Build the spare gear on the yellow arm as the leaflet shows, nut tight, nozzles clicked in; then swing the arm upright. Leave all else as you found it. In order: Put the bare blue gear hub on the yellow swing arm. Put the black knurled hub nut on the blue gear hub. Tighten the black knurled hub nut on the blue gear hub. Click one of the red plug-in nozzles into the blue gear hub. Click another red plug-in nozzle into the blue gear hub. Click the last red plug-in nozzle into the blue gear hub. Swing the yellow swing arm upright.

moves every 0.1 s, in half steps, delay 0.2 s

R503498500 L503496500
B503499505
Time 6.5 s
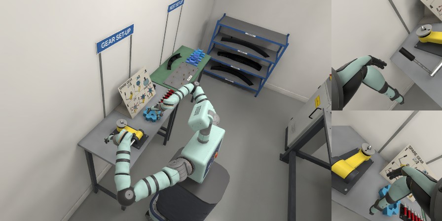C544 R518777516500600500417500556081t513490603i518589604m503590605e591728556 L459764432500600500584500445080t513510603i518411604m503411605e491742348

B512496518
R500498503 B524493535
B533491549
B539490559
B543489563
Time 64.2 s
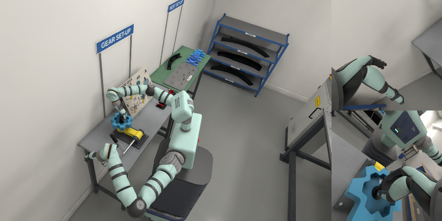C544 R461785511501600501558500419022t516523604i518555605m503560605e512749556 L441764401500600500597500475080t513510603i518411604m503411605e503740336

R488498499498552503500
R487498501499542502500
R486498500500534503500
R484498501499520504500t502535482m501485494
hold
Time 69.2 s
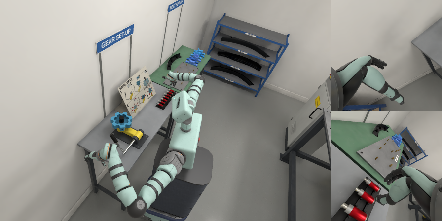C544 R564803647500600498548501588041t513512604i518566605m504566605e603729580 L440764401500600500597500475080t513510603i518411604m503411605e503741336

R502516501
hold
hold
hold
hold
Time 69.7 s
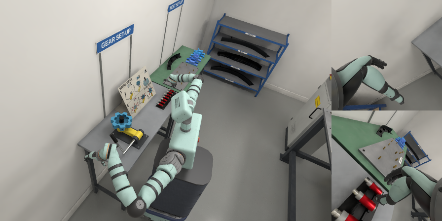C544 R565808648500600500546500589041t513512604i518566605m504566605e601728581 L440764401500600500597500475080t513510603i518411604m503411605e503741336

R501498498
R500502500t500505500i500495500m500495499
R500510503m500495499
R498522506500498500500t500501500i500499500m500499500
R499534509t500510498i500494499m500497499
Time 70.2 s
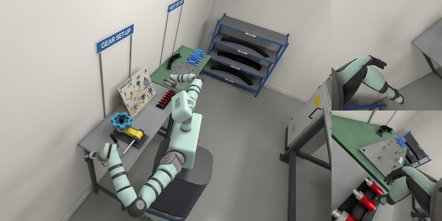C544 R565810649500600500545500589035t513515604i518563605m504562605e600728581 L440764401500600500597500475080t513510603i518411604m503411605e503741336

R497536508t499501500i500499500m500499500
R500528503t500510498i500493499m500496499
R501514498t502522493i499485496m500491498
R502502497t500497501i500502501m500501501
hold
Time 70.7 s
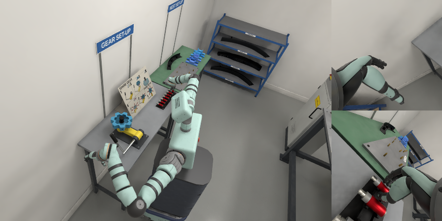C544 R564818651501600500545500589023t513523603i518558604m504559604e593730583 L440764402500600500597500475080t513510603i518411604m503411605e503741336

Rt499488503i501508502m500506502
R500498500t500494501i500503500m500502500
Rt500506500i500494500m500495500
hold
Ri500494500m500495500
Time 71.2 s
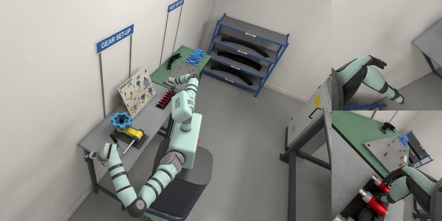C544 R564818651500600500545500589032t513517605i518562606m504561605e593730584 L440764401500600500597500475080t513510603i518411604m503411605e503741336

Rt500505500i500498499m500495500
Rt500504500m500495500
Rt500504500m500495500
Rt500504499i500495499m500498499
Rt501513495i499488497m500496497
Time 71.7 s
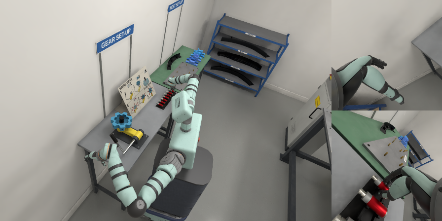C544 R564818651500600500545500589018t513526605i518557605m504554606e593730584 L440764401500600500597500475080t513510603i518411604m503411605e503741336

Rt502522491i499483495m500492496
Rt502523490m500491496
R501488498i500485495
R501474498t501516494i500490497m501493498
R496460495502498501500t501515495
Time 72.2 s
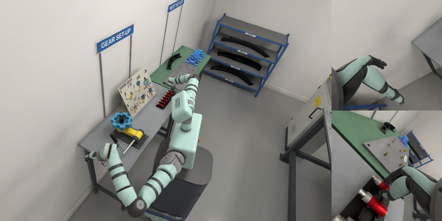C544 R564818650501600500545500589013t513528604i517553605m503553605e593730584 L440764401500600500597500475080t513510603i518411604m503411605e503741336

R490448486500494500500e528486488
R474448467500484500500m500493497e530484485
R452460442502472501500t502518493i500488496
R435468425502464501500t502521491i500487495m500492496
R425468416500460500500t502523490i500485494m500491496
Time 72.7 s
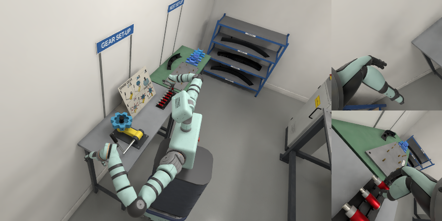C544 R560807645500600501537499593013t513527604i517553605m504553605e600727581 L440764401500600500597500475080t513510603i518411604m503411605e503741336

R423470412500458500500
R423472412502458501500i499486495e507500497
R421474411502456501500e500504503
R421474411499456502500e491502506
R422476409499456502500e480500508
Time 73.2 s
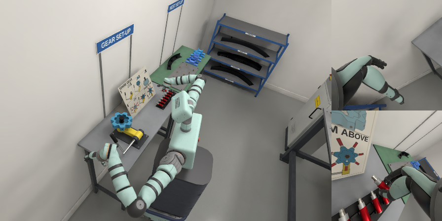C544 R539799623500600503499497600013t513528604i519553605m503553605e605725578 L440764401500600500597500475080t513510603i518411604m503411605e503741336

R420478408502456501500e472502512
R419480410502456501500e467504516
R419480410499456502500
R422482409499456502500
R422484409500456503500
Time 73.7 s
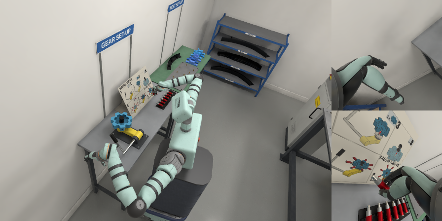C544 R514793596498600504455495589013t513528604i518553605m503553605e597725581 L440764401500600500597500475080t513510603i518411604m503411605e503741336

R421486411500456503500
R419488410498456503500
R419490410498454503500
R420492408500454503500
R420492408500456503500e414500501
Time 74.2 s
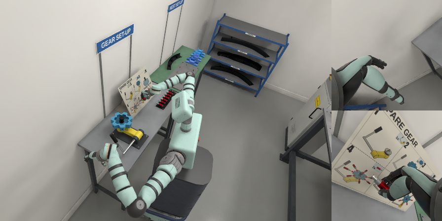C544 R492790571494600503422494563013t513528604i518553605m503553605e579727585 L440764401500600500597500475080t513510603i518411604m503411605e503741336

R421492411498456503500
R426496414498460503500
R437504419499466504500
R454510436500476503500
R476516457499488502500
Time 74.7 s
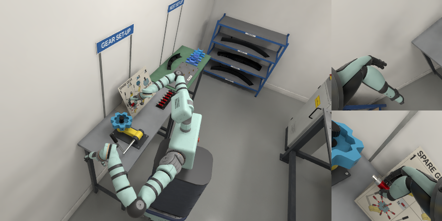C544 R473789549492600501406492532013t513528604i518553605m503553605e560727584 L440764401500600500597500475080t513510603i518411604m503411605e503741336

R494514477
R501506491499498502500t502519493i499488496m500492497
Rt501515495i499490497m500493498
hold
hold
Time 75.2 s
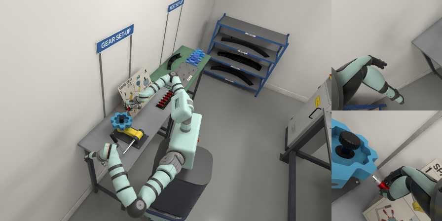C544 R468793541491600500403491524013t513528604i518553605m503553605e550730582 L440764401500600500597500475080t513510603i518411604m503411605e503741336

hold
hold
R501496498
hold
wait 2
R500498497
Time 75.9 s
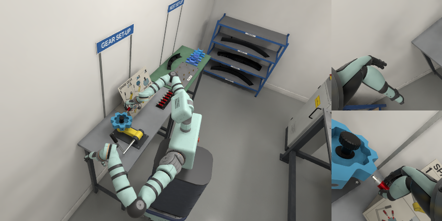C544 R468793541491600500403491524013t513527604i518553605m503553605e550730582 L440764401500600500597500475080t513510603i518411604m503411605e503741336

R497500493503498500500
R499500492
R498498489
R499498487
R499496487
R500496486t503519493i499489496m501493496
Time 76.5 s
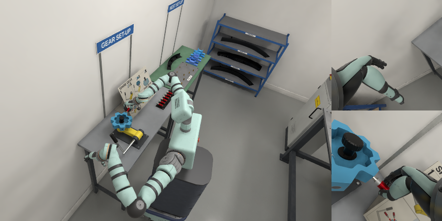C544 R467793539491600502403491523013t512527604i518553605m503553605e547730581 L440764401500600500597500475080t513510603i518411604m503411605e503741336

R500496486t504521492i499488496m501492496
R499496487t505523490i499486494m501491495
Ri500486495m500491496
hold
R502496494
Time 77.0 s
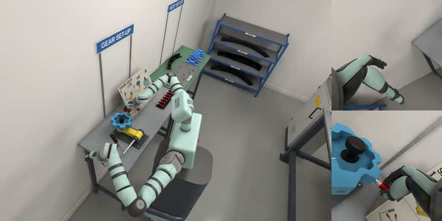C544 R466793537491600502403491523012t511528604i517552605m504552605e545730580 L440764402500600500597500475080t513510603i518411604m503411605e503741336

Rt504517494i500490497m501493498
R502496497t501506498i500496499m500498499
Rt500499500i499500500m500500499
R504496498t500499500i499501500m500501500
R503496500t500499500i500502500m500502500
R503498502t500498500i500502500m500502500
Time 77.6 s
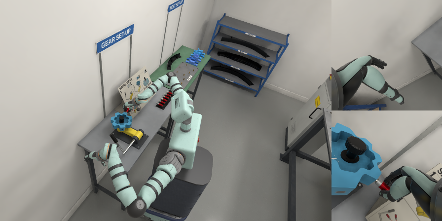C544 R466793537491600501403491523015t510526604i517554605m503554605e546730580 L440764401500600500597500475080t513510603i518411604m503411605e503741336

R504498505t501494500i500506500m500505500
R505496513t502492500i500506500m500506500
R509496526
R513498541500502500500
R517498549
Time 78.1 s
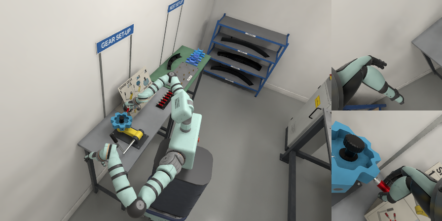C544 R467793539491600501403491523028t511520604i517560605m503560605e547730581 L440764401500600500597500475080t513510603i518411604m503411605e503741336

R525500534i501500500
R530502513t501500501
R527502497
R521500488
R511498484
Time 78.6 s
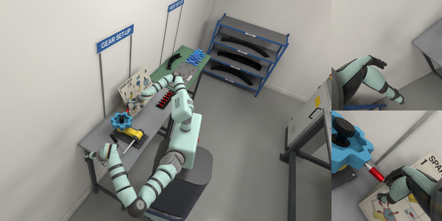C544 R473794547491600501403491524031t512517605i518561605m503561605e557730584 L440764401500600500597500475080t513510603i518411604m503411605e503741336

R503496482
R498494479
R497492476
R497492473i501500500
R495494472i502499500
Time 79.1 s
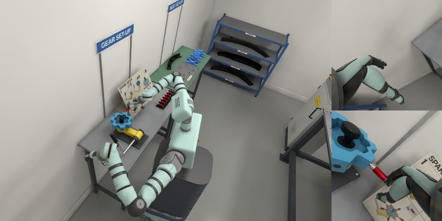C544 R474794545491600501404491525031t513518605i516562605m503561605e556730584 L440763402500600500597500475080t513510603i518411604m503411605e503741336

R496494475503496500500i504498500
Ri505497500
Ri506496500
hold
Ri507495500
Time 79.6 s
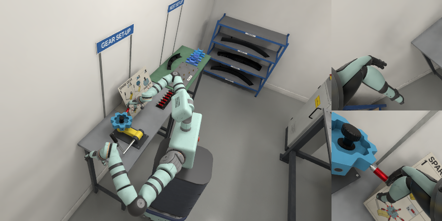C544 R474793544492600502404491527033t513518605i513564605m503562605e554730583 L440763402500600500597500475080t513510603i518411604m503411605e503741336

R498496479i507494500
R499498477i508494500
Ri507493500
R500498478i507493500
R501498481i506494499
R502498480
Ri506494499
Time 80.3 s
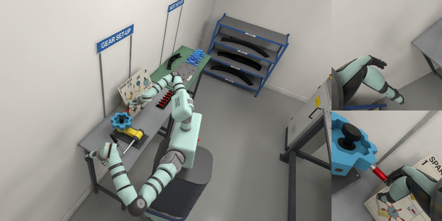C544 R474794543492600502404491527031t513518605i516561606m503562605e554730583 L440764402500600500597500475080t513510603i518411604m503411605e503741336

hold
hold
hold
R502492487i505495500
R502486497
R505472503
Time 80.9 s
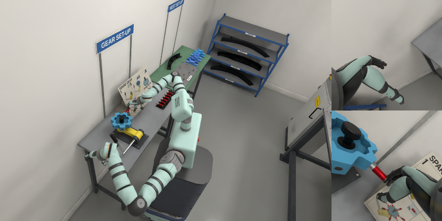C544 R474794544492600502404491527031t513518605i518561605m503562605e554730583 L440763402500600500597500475080t513510603i518411604m503411605e504741336

R508460510502496501500i503496499
R517460521500504500500
R530468538500514500500i498503500
R549480559501528498500i496505501
R568492577500540497500i496504501
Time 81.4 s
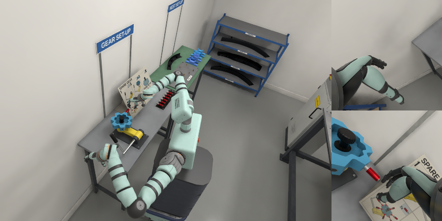C544 R476788547492600502404491527029t513518605i523556605m503561605e560727584 L440764401500600500597500475080t513510603i518411604m503411605e503741336

R580496585500546497500i497502500
R580496588500548497500
R580498588500550497500
R580502588500550497500
R580504588500548497500
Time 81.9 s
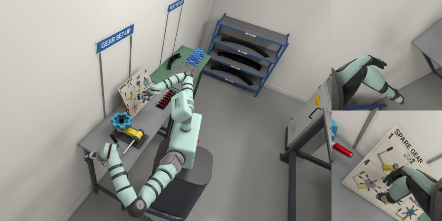C544 R494785568494600504420493559031t513518605i518560605m503561605e581726585 L440764401500600500597500475080t513510603i518411604m503411605e503741336

R582506589498548496500
R582508589500550497500e552502485
R580508588500550497500
R580512588498548499500
R582514589498548499500
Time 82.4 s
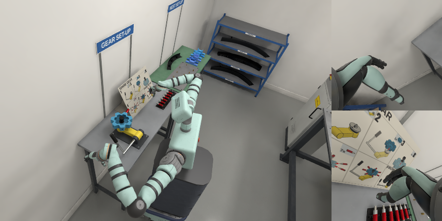C544 R518787594498600503459496591031t513518605i518561605m503561605e602725579 L440764401500600500597500475080t513510603i518411604m503411605e503740336

R580516588500548497500
R580518588500548497500e511506495
R580520588498548499500
R580522588500548500500
R580522585500548500500
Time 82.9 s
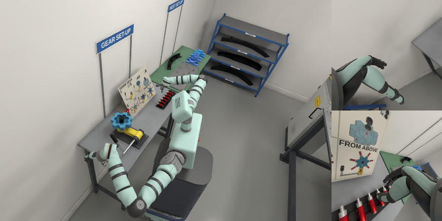C544 R537792616500600501499499600031t513518605i518561605m503561605e608725577 L440764401500600500597500475080t513510603i518411604m503411605e503741336

R574524579500544500500
R559536563501536498500
R541546543501524498500
R521542522503512500500
R509532509
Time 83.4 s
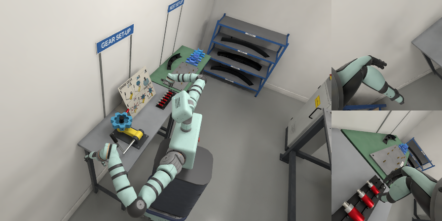C544 R558802639500600499541501591031t513518605i518561605m503561605e603726579 L440764401500600500597500475080t513510603i518411604m503411605e503741336

R504516501
R502502497500500500500
hold
hold
R500496500
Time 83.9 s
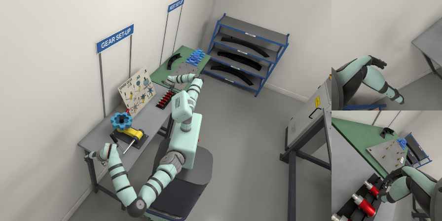C544 R560808641500600500544500590031t513518605i518561605m503561605e601726580 L440764401500600500597500475080t513510603i518411604m503411605e503741336

hold
R501502498
R501510498500502500500
R501522498
R500534500
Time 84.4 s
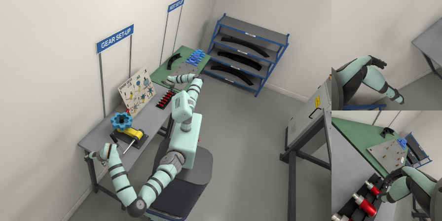C544 R559809641500600500544500590031t513518605i518561605m503561605e600727581 L440764401500600500597500475080t513510603i518411604m503411605e503741336

R500536500
R501526498
R502514497
R502504497
hold
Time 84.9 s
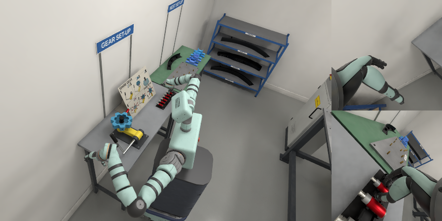C544 R559818641500600500545500589031t513518605i518561605m503561605e595728583 L440764402500600500597500475080t513510603i518411604m503411605e503741336

hold
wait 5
Rt500506499i500496500m500496500
hold
Rt500506500i500496500m500496500
Ri500501500m500496500
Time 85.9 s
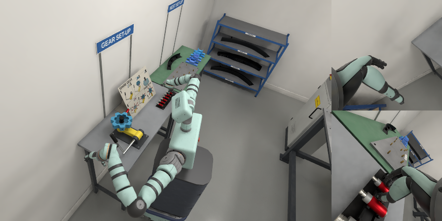C544 R559818641500600500545500590027t513520604i518559605m503560605e595728583 L440764401500600500597500475080t513510603i518411604m503411605e503741336

Rt500503500i500501500m500496500
Rt500504500m500496500
Rt500504500m500495500
Rt499500500i500499500m501500500
Rt500508497i500493498m501497498
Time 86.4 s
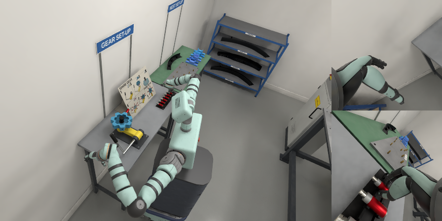C544 R559818641500600500545500590019t513526605i518559605m503555606e595728583 L440764401500600500597500475080t513510603i518411604m503411605e503741336

Rt502518493i499487497m500494497
Rt503524490i499484495m500491496
hold
R500488497t501515494i500491497m500492497
R498474499t501517494i500492498m500491497
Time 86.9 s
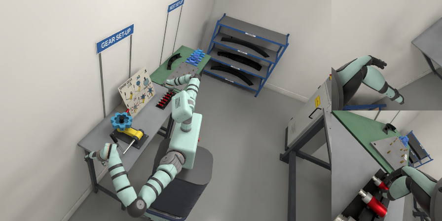C544 R559818641500600500545500589013t513529604i517554604m503555605e595728583 L440764401500600500597500475080t513510603i518411604m503411605e503741336

R495460497499504502500t502519492i500490497
R488448486497512500500t502521491i500489496m501490496
R471448468493528503500t502522491i500487496m501489496
R448458445489548505500t501522491
R430466429485562507500
